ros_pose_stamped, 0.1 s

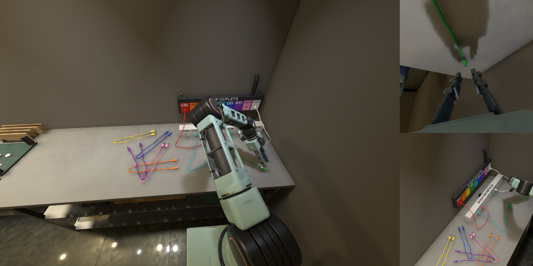R 432 -293 78, -39 -51 -77, 78 -62 1, 30. Base. Head -4 44. Camera 1 130 756, 72 -5 -69, -7 -100 0
pose: {position: {x: 0.4320, y: -0.2931, z: 0.0779}, orientation: {x: 0.848, y: 0.406, z: -0.304, w: 0.152}}
gripper: {position: 0.0295}
base: {forward: 0.0000, left: 0.0000, turn_left: 0.000}
head: {pan: -0.069, tilt: 0.767}

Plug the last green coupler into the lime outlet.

pose: {position: {x: 0.4307, y: -0.2971, z: 0.0509}, orientation: {x: 0.849, y: 0.405, z: -0.305, w: 0.151}}
head: {pan: -0.066, tilt: 0.769}
